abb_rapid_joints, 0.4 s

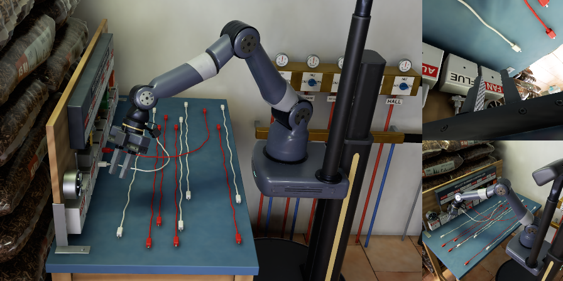R joints -27 46 63 20 45 -39, 613 346 140, 28 42 -86, -83 56 0, 28. Torso joints 484. Base. Camera 448 1558 900, -7 -88 -47, -100 4 6
MoveAbsJ [-27.3,46.4,62.8,19.7,45.4,-39.2], vmax, fine, tool0;
g_MoveTo 27.8;
Set_torso [484.3];
Set_base [0.0,0.0,0.0];

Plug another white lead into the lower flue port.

MoveAbsJ [-31.0,54.5,51.0,24.9,53.6,-53.0], vmax, fine, tool0;
Set_base [0.2,0.0,0.0];
